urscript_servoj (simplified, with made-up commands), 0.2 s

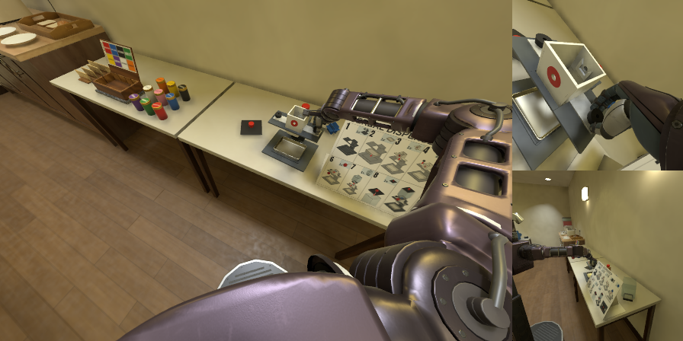R joints 93 64 -111 92 54 -54 72, 555 -377 179, 0 0 -100, 89 -46 0, 19, tips 5 23 103, 20 52 105, 5 56 105, -8 34 48, -18 35 43. Torso joints 691. Base. Camera 121 -20 640, 54 -14 -83, -25 -97 0
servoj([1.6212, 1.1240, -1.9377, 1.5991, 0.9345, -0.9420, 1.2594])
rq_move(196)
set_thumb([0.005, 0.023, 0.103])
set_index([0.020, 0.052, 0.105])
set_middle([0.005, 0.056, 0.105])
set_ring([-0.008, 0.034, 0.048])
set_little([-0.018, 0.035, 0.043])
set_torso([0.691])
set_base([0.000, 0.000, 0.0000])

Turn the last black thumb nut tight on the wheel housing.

servoj([1.6157, 1.1063, -1.9304, 1.5969, 0.9114, -1.0099, 1.3480])
rq_move(243)
set_thumb([0.021, 0.049, 0.093])
set_index([0.018, 0.042, 0.101])
set_middle([0.005, 0.042, 0.099])
set_ring([-0.008, 0.035, 0.048])
set_base([0.000, 0.000, -0.0004])
